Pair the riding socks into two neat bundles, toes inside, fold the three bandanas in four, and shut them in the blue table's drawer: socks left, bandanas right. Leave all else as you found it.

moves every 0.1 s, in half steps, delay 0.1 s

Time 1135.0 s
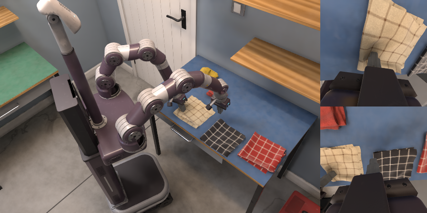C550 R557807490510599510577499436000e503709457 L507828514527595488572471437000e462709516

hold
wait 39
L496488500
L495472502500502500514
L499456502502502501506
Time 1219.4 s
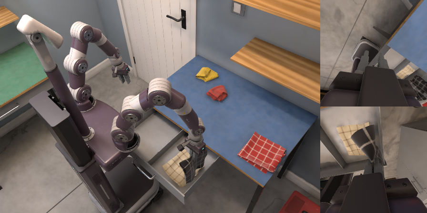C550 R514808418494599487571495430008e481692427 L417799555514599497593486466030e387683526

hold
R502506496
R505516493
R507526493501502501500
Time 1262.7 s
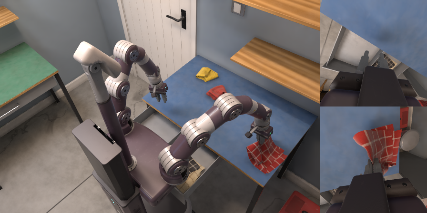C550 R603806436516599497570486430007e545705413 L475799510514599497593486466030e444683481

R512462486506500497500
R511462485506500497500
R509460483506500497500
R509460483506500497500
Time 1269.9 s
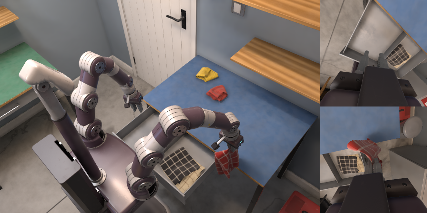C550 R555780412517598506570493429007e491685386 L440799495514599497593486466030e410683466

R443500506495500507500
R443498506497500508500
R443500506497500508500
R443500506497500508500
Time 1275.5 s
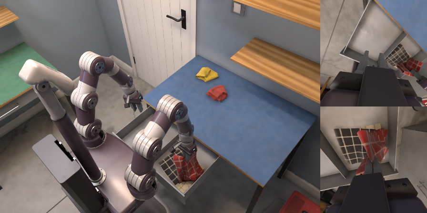C550 R504825427501599486570489430007e489703415 L440799495514599497593486466030e410683466

R490508507
R494506505499500499500
hold
hold
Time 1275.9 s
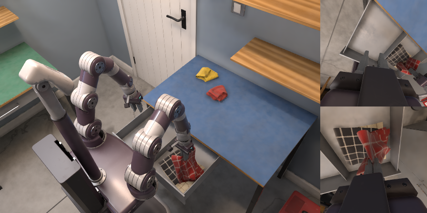C550 R503827428502599483570486430007e488705418 L440799495514599497593486466030e410683466

R499498499
hold
hold
R494498503
R490498509
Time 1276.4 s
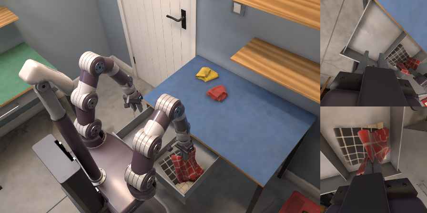C550 R502827429502599483570487430007e487705418 L440799495514599497593486466030e410683466

R485500513
R482500516499498501500
R478500517
R478502517
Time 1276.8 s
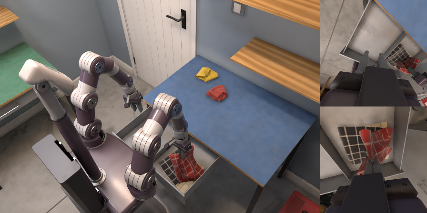C550 R498827432502598482571486431007e485706420 L440799495514599497593486466030e410683466

R481502517
R482502516
R482502516
R482504516
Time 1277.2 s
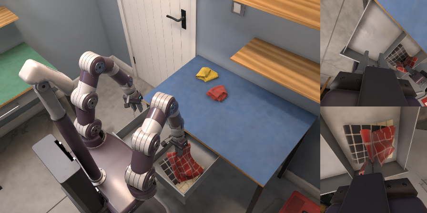C550 R494828436502598482571486431007e482707423 L440799495514599497593486466030e410683466

R482506516
R482508516
R481510515
R482512513
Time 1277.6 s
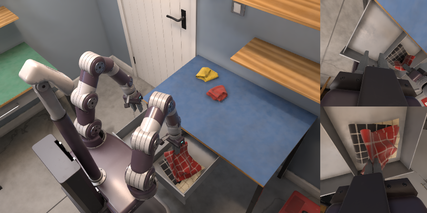C550 R491830440502598482571486431007e479709426 L440799495514599497593486466030e410683466

R485512513
R488510511
R490508507
R493506504
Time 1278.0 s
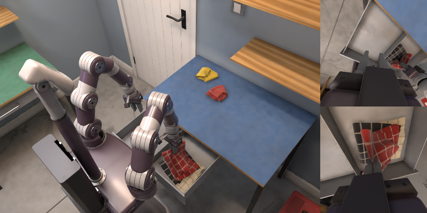C550 R488833443502598482571486431007e478711428 L440799495514599497593486466030e410683466

R497502503
hold
hold
hold
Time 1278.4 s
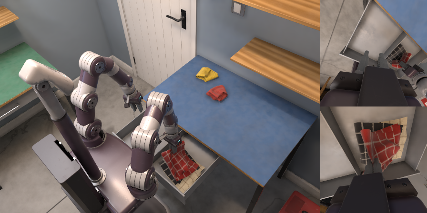C550 R487833443502598483571486431007e478712429 L440799495514599497593486466030e410683466

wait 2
R499500499
R497504500
R496506501
R494508503
R496508504
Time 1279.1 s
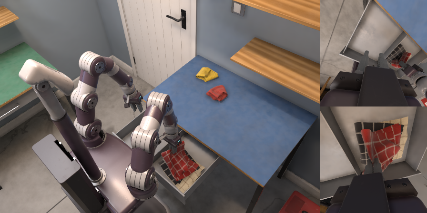C550 R487834444502598482571486431007e477713430 L440799495514599497593486466030e410683466

R496508504
R496508504501500501500
R496508501
R496508501
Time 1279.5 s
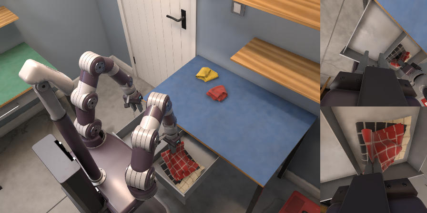C550 R486836445501598483571487431007e477715431 L440799495514599497593486466030e410683466

R496508501
R497508503
R497510503
R496510501501500501500
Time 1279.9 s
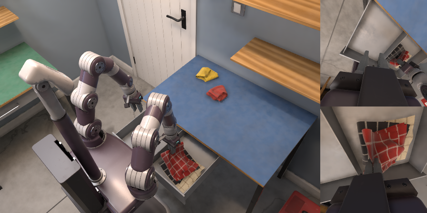C550 R485838445501598483571487431007e477716432 L440799495514599497593486466030e410683466

R496508501
R497508503
R497508503
R497510500
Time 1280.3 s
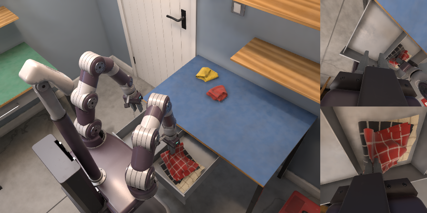C550 R485841446500599483571488431007e477719433 L440799495514599497593486466030e410683466

R497510500
R497508503
R497508503
R497510500
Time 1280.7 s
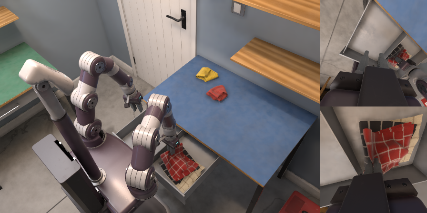C550 R484843447500599483571488431007e477721435 L440799495514599497593486466030e410683466

R497510500
R497510500
R497508500
R499508501
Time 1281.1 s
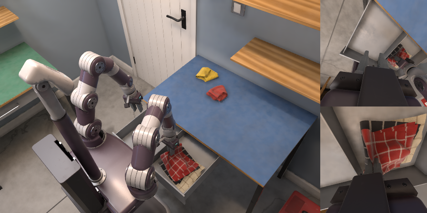C550 R483846447500599483571488431007e477723436 L440799495514599497593486466030e410683466

R500510500
R499510499
R499510499
R499510499
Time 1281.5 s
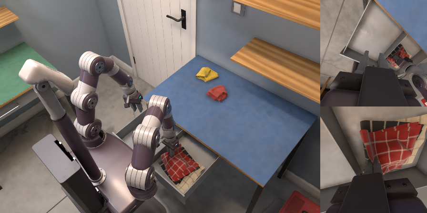C550 R483848448500599483571488431007e477726437 L440799495514599497593486466030e410683466

R499510499
R499510499
R501510499
R501510499
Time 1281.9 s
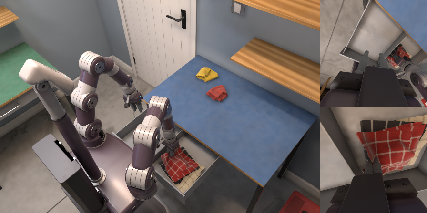C550 R483851448500599483571488431007e477728437 L440799495514599497593486466030e410683466

R500510497
R500508497
R500508497
hold
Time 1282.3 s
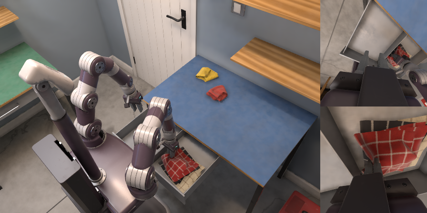C550 R483853448500599483571488431007e477730438 L440799495514599497593486466030e410683466

hold
hold
R499500499
R499502499
R501502499
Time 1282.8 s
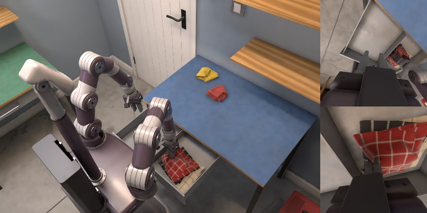C550 R483854448500599483571488431007e477730438 L440799495514599497593486466030e410683466

R501502499500502500505
R497502500
R496500501500500500504
R496498501
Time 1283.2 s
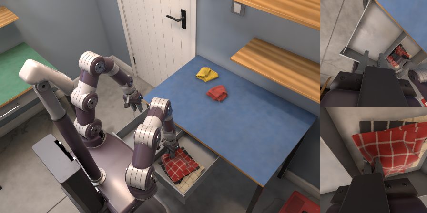C550 R483854448500599483570488430012e477731438 L440799495514599497593486466030e410683466

R497496503500500500505
R497498503
R496498501500500500504
R494498503
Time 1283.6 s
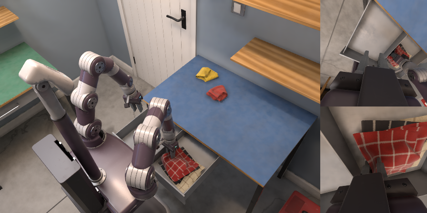C550 R482854448500598483571487430025e476731439 L440799495514599497593486466030e410683466

R496498504500500500505
R497498503
R497498503501500501505
R496498501
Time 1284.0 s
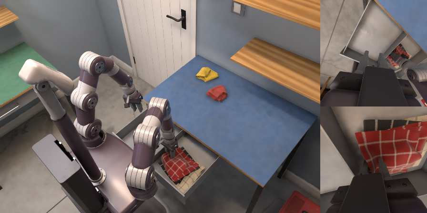C550 R482854449500598482571487430035e476731439 L440799495514599497593486466030e410683466

R496496501
R499492501
R500486500
R499478499
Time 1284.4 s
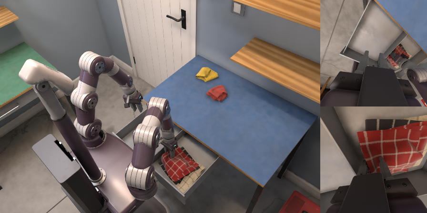C550 R481853450500599483571488430035e476730439 L440799495514599497593486466030e410683466

R499468499
R500456497
R500446497
R499438499
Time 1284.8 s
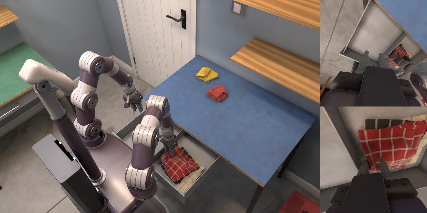C550 R481845450500599483571488430035e475722436 L440799495514599497593486466030e410683466

R499430499
R500412497
R500402497
R499434499
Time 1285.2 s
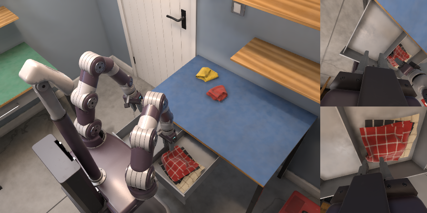C550 R481828450500599484571488430035e472707428 L440799495514599497593486466030e410683466

R499476499
hold
R501500499
hold
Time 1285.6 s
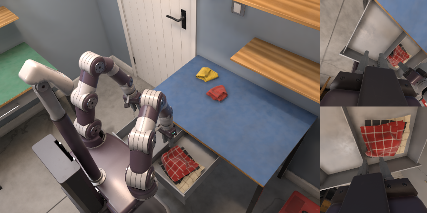C550 R481823450500599483571488430035e472705427 L440799495514599497593486466030e410683466

hold
hold
R500498497
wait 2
R499508493503500500505
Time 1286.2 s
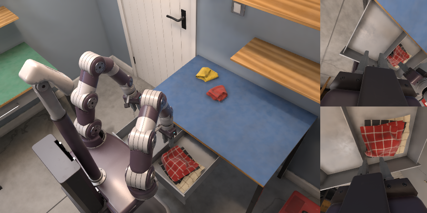C550 R481823450500599483571488430035e472705427 L440799495514599497593486466030e410683466

R498518489504500502500
R498528483506500503500
R498534480507500505504
R498536480507502505500
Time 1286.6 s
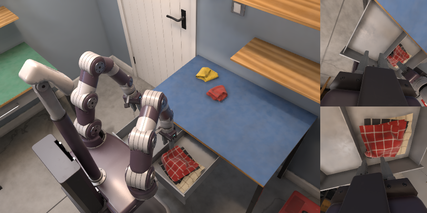C550 R481828447498599486571491430044e474708427 L440799495514599497593486466030e410683466

R497536479507502505503
R497534479507500505500
R498528483507500505500
R498520489506500503500
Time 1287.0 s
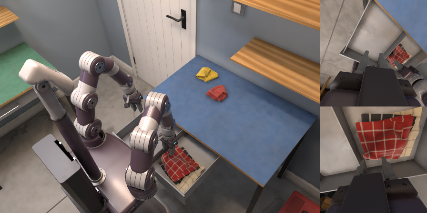C550 R480836443494599490571497429047e477713428 L440799495514599497593486466030e410683466

R499514490
hold
R500500497503500500505
hold
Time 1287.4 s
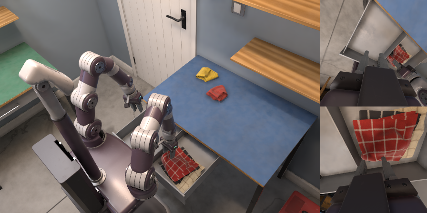C550 R480838442493599492571499429047e478714428 L440799495514599497593486466030e410683466

R499500499500500500500
R499500499500500500497
hold
hold
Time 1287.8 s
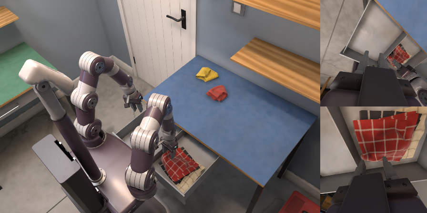C550 R480838442493600493571500429049e478714428 L440799495514599497593486466030e410683466

hold
R499502499
R499508499
R499510499
R499510499
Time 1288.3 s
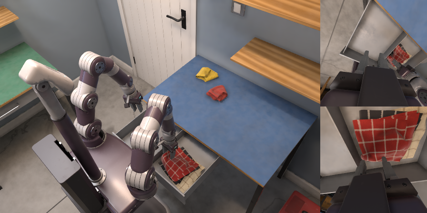C550 R480840442493600493571500429049e478715429 L440799495514599497593486466030e410683466

R499510499500500500500
R500510497
R500510497
R499510499
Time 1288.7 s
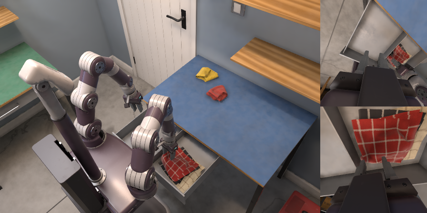C550 R480842442493599493571500429049e479718430 L440799495514599497593486466030e410683466

R499510499
R500508500
R499508499
R500510497
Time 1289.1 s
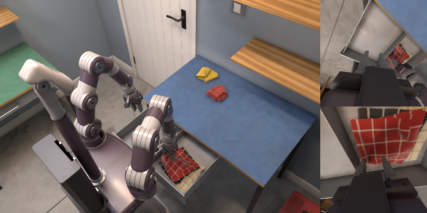C550 R480845442493599493571500429049e479720431 L440799495514599497593486466030e410683466

R500510497
R499510499
R499510499
R499510499
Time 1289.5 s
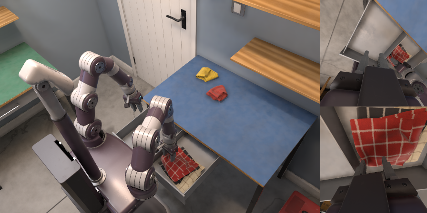C550 R480847442493599493571500429049e479722432 L440799495514599497593486466030e410683466

R499510499
R500510497
R501510499
R500510500
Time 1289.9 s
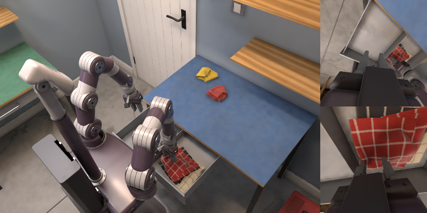C550 R480850442493599493571500429049e480724433 L440799495514599497593486466030e410683466

R499510499
R499510499
R499508499
R499508499
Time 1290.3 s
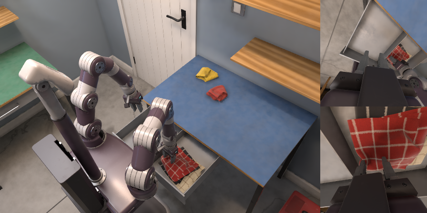C550 R480852442493599493571500429049e480727434 L440799495514599497593486466030e410683466

R500510497
R500510497
R499510499
R499510499
